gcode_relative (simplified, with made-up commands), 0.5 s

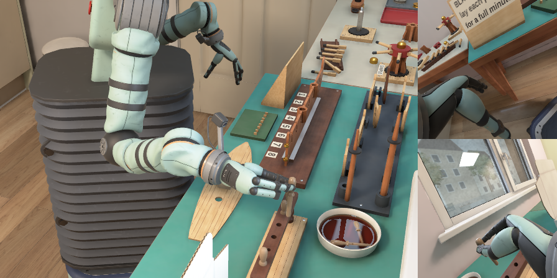R 317 -639 165, 97 -2 -26, 3 -98 18, 2, tips 13 28 105, 13 48 106, 5 37 58. L 292 143 -20, -23 -13 -96, -97 9 22, 81, tips 13 10 103, 18 -89 104, 3 -90 105. Base. Camera 116 -1398 764, 7 84 -54, 100 -9 -1

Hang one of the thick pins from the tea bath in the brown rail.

T1 G91 G1 X-17.0 Y-1.7 Z-4.6 A7.1 B-4.7 C-7.1 S0.0
